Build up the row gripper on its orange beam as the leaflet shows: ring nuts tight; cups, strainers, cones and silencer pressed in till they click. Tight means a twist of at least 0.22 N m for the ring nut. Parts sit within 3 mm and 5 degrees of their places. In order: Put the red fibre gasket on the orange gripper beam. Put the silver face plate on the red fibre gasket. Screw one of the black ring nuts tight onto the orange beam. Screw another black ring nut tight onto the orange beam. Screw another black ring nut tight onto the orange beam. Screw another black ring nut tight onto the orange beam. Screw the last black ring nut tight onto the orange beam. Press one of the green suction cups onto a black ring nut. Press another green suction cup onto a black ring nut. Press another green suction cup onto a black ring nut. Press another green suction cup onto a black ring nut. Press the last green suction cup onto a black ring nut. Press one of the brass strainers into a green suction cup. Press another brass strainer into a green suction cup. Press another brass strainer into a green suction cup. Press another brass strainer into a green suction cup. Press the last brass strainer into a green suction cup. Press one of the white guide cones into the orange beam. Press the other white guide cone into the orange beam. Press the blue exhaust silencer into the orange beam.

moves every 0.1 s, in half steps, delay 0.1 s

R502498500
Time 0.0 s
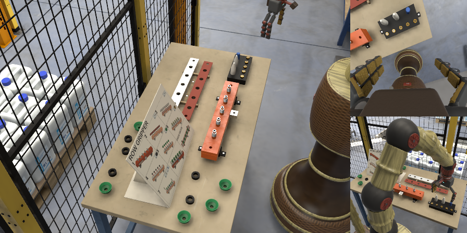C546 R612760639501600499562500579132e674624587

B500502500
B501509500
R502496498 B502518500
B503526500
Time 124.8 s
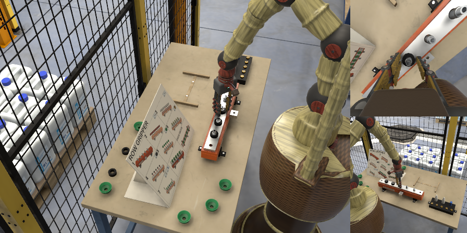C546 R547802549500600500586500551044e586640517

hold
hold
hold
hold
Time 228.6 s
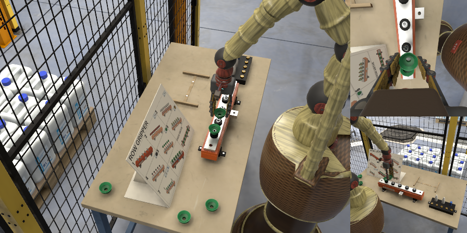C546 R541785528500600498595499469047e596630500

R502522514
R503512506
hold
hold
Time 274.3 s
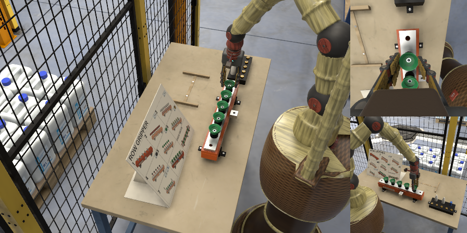C546 R558795585500600500595500469047e594642533

R502520500
R502520500
hold
hold
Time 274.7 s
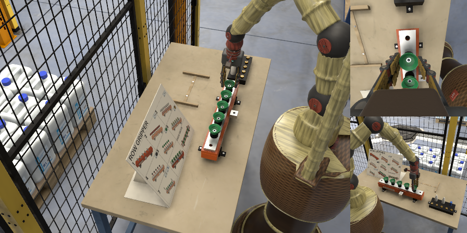C546 R558795585500600500595500469047e593643533

R502512500
R502504500
R502498500
R502492500
R502490500
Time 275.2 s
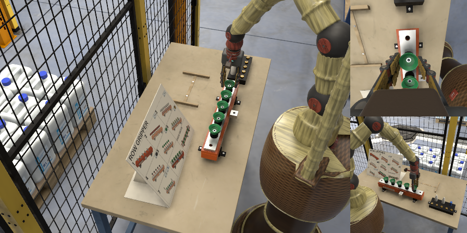C546 R558795585500600500595500469047e593642532

hold
hold
R502490500500500500518
hold
hold
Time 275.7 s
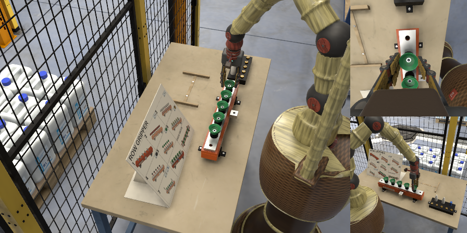C546 R558795585500600500595499469047e594642532

hold
hold
hold
hold
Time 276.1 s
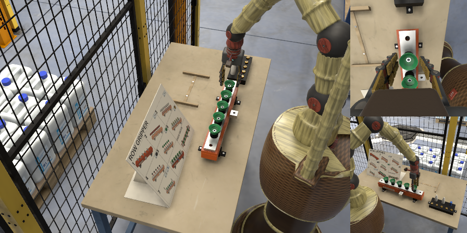C546 R559794585500600500595500469064e594641532

hold
R500488498
R503472496
R509460507
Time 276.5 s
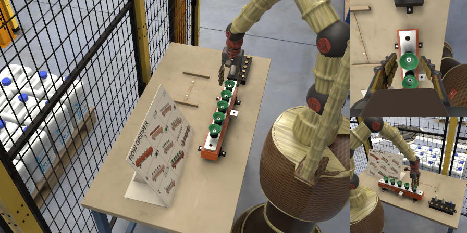C546 R558793585500600500595500469065e594641532

R518458527
R529476551500500500463
R539506570
R545530579
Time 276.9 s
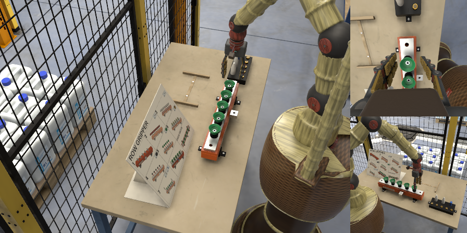C546 R563787593500600500595500469065e598639531

R547538581
R547538579
R546538577
R543540569
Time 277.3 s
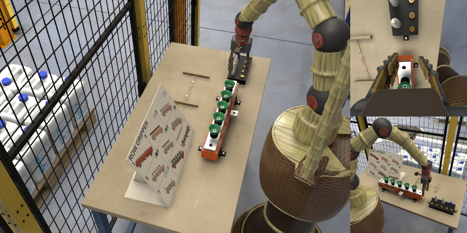C546 R572796610500600499595500469052e599646544

R536540560
R528538548
R521532537
R516526527
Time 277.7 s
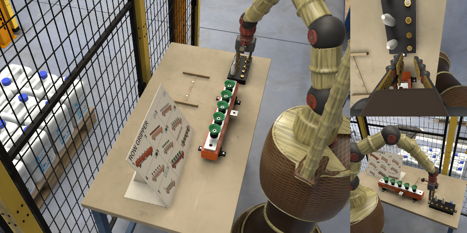C546 R579805622500600499595500469028e601655556

R512518516
R507512507
hold
hold
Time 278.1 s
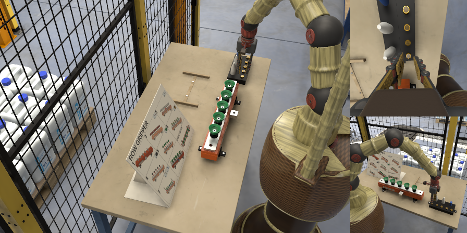C546 R581809626500600499595500469028e602660560

hold
hold
hold
R498496498
hold
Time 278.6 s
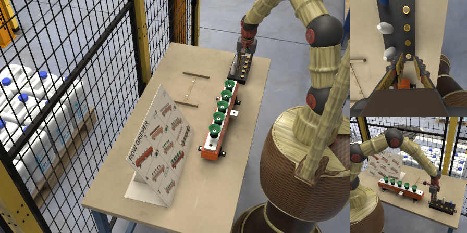C546 R581809626500600500595500469028e602660560

hold
hold
R501506496
R502518498
R502528498
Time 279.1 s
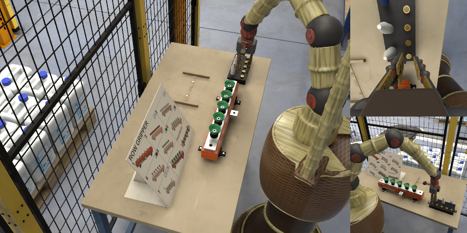C546 R581810626500600500595500469028e602660560

R500528498
R501524496
R501516496
hold
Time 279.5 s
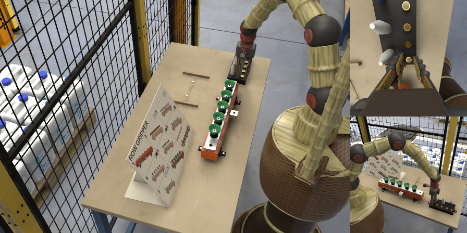C546 R581816626500600500595500469028e601664563

hold
R500496498
R500498498500500500479
hold
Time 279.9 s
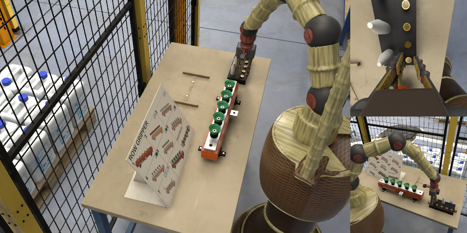C546 R581817626500600500595500469028e601665563

R500496498
hold
hold
hold
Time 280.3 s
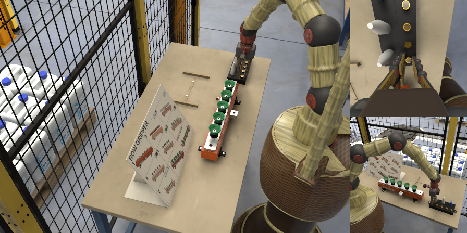C546 R581817626500600500595500469017e601665563

hold
hold
hold
hold
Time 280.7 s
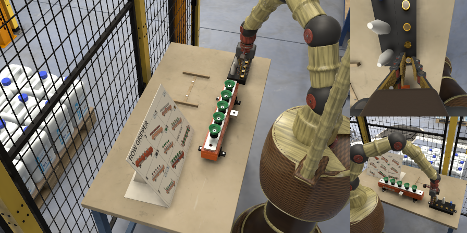C546 R581817626500600500595500469016e601665563

R501484496
R501470496
R500450498
R501436496
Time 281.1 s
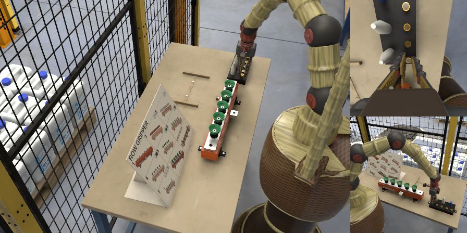C546 R581813626500600500595500469015e601663562

R499416494
R496406487
R490404472
R482416453
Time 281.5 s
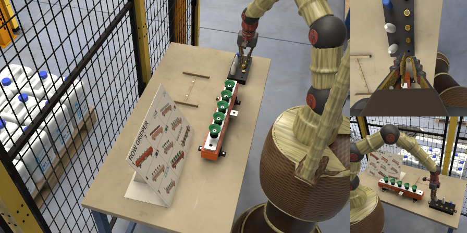C546 R580796624500600500595500469015e603653555

R475436434
R469454421
R464472410
R461482404
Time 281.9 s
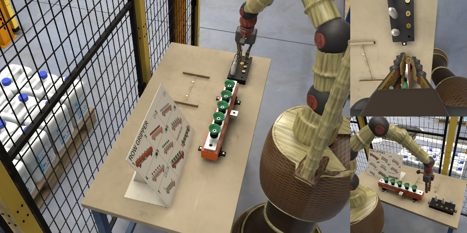C546 R575784611500600501595500469015e603642542

R457492391
R452494382
R451496374
R450498370
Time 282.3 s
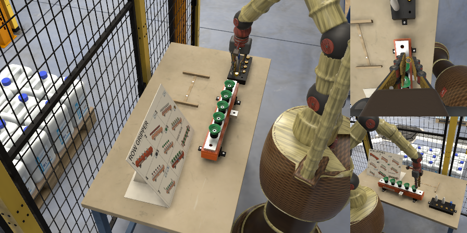C546 R565783588501600501595499469015e601636528

R448498369
R448500369
R447500371
R449500372
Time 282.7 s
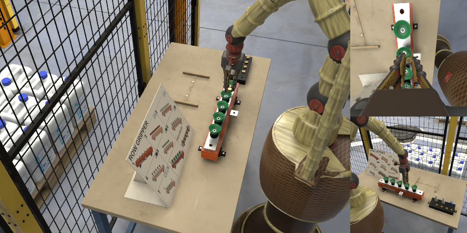C546 R554783561501600501595499469015e599632514

R449498372
R449498372
R451498378495500503500
R455498387
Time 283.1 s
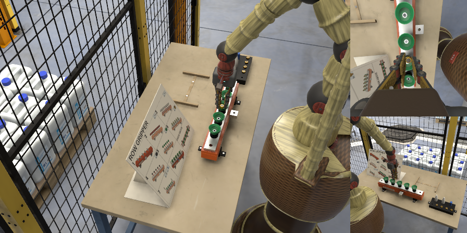C546 R543783535501600502595499469015e597630502

R463498406
R472498423
R481498447
R489498466
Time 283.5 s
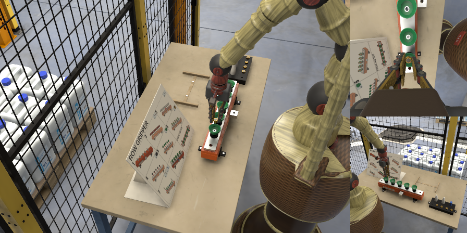C546 R536783516501600501595500469015e595630495

R496498485
hold
hold
hold
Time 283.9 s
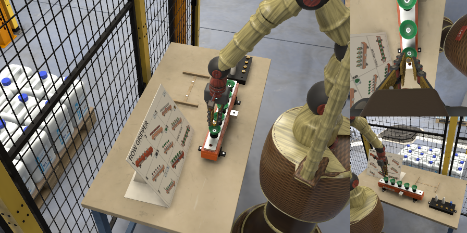C546 R535783513500600500595500469015e594630494

hold
R504498501
R504498503
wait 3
R506510501
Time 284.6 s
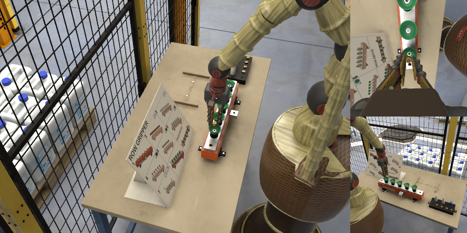C546 R535784514500600500595500469015e594630494

R508524503
R508528503
R504524503
R504518501
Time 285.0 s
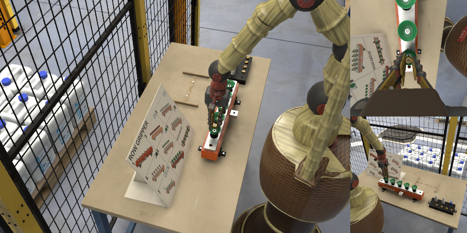C546 R535789514501600500595499469015e591632495

R504514501
R504506501
hold
hold
R502498500500500500511
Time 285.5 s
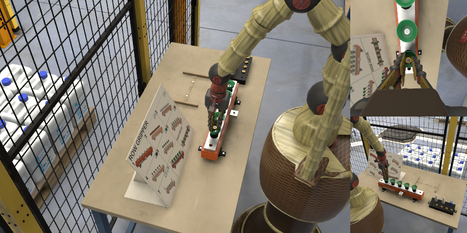C546 R536791514500600500595500469015e589633496

hold
hold
hold
R504500501
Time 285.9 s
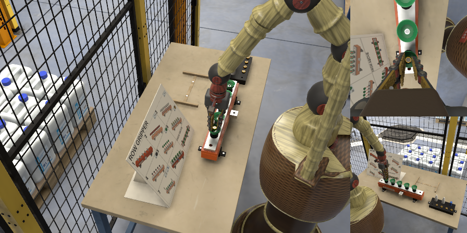C546 R535791514501600500595499469021e589633496

hold
R500496502
R492490503
R485490506
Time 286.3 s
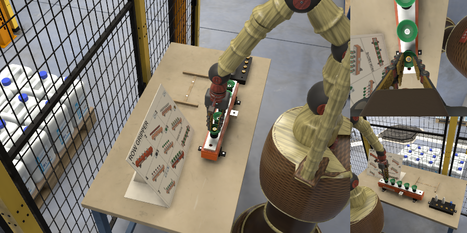C546 R535791514500600500595500469027e589633496

R481496507
R485506506
R491512505
R502518502
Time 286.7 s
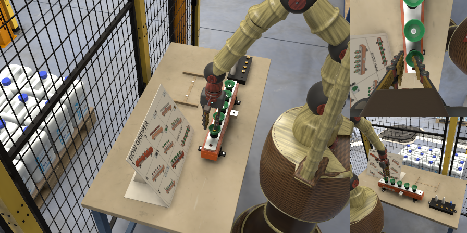C546 R531791515501600500595499469027e586634497

R504518501
R504518499
hold
hold
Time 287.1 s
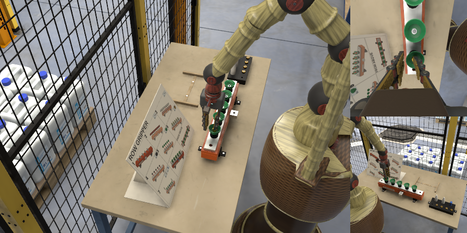C546 R531793515501600500595499469027e584635498

hold
R502500500501500504500
R504482503
R510458516
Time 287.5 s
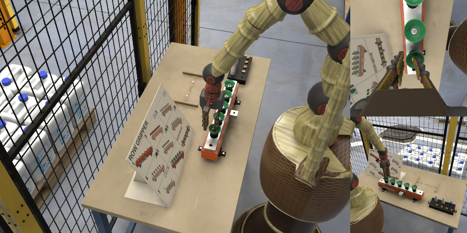C546 R531793515501600500595499469027e584635498

R521440535
R534450559
R539472580
R542492591
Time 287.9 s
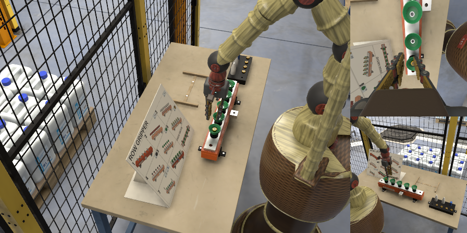C546 R535783524499600500595501469027e593631498

R541500595
R542500593
R543500593
R545500593
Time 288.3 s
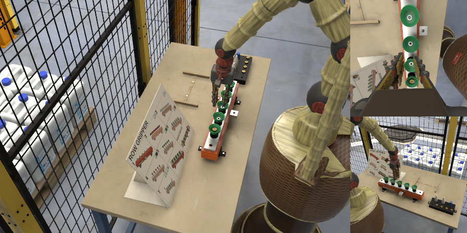C546 R543783544499600499595500469027e596631505

R545500595
R545498599
R548500604
R551500612
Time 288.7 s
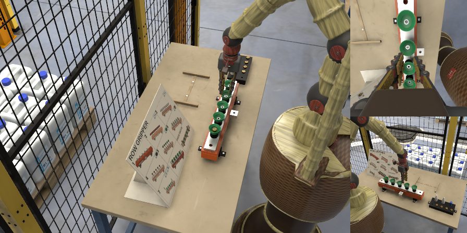C546 R551784561499600499595500469027e597632514

R554500617
R556500621
R556502621
R556500621505500497500
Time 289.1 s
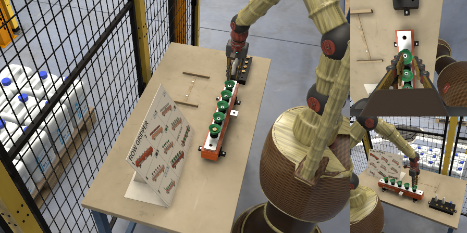C546 R563784588499600499595501469027e599636526

R554502619
R554506617
R553512614
R548526606
